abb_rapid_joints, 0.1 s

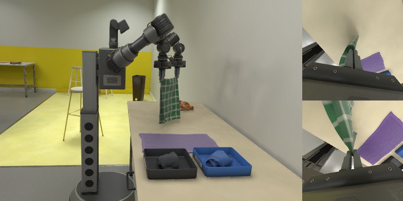R joints 134 33 -106 135 -69 32 -33, 374 -203 1167, 0 0 -100, 73 -69 0, 8. L joints 126 -11 -113 74 -70 42 42, 517 -50 1167, 1 1 -100, 72 -69 0, 2. Torso joints 781. Base. Camera 56 -1819 1385, 15 96 -22, 99 -14 5
T_ROB_R: MoveAbsJ [134.4,32.7,-106.1,135.2,-69.0,32.1,-33.4], vmax, fine, tool0;
T_ROB_R: g_MoveTo 8.0;
T_ROB_L: MoveAbsJ [126.1,-11.4,-113.4,74.3,-70.1,41.9,42.2], vmax, fine, tool0;
T_ROB_L: g_MoveTo 2.1;
Set_torso [780.9];
Set_base [0.0,0.0,0.0];

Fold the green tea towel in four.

T_ROB_R: MoveAbsJ [135.8,36.1,-107.8,136.8,-69.5,32.2,-43.3], vmax, fine, tool0;
T_ROB_R: g_MoveTo 4.4;
T_ROB_L: MoveAbsJ [126.3,-10.4,-110.0,79.1,-70.6,40.3,53.9], vmax, fine, tool0;
T_ROB_L: g_MoveTo 0.0;
Set_torso [782.1];
Set_base [-0.1,0.0,0.0];
